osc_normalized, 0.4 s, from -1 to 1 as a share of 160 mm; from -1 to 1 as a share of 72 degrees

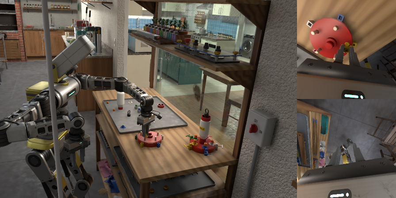R 297 -362 101, 0 0 -100, -50 -87 0, 37. L 548 27 76, 0 1 -100, -48 -88 0, 17. Base. Camera 736 -1314 796, -12 93 -35, 99 15 5

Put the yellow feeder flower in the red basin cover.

[0.000, 0.000, 0.000, 0.000, 0.000, 0.000, 0.33, -0.001, 0.002, -0.060, 0.000, 0.000, 0.007, 0.85, 0.000, 0.000, 0.000]
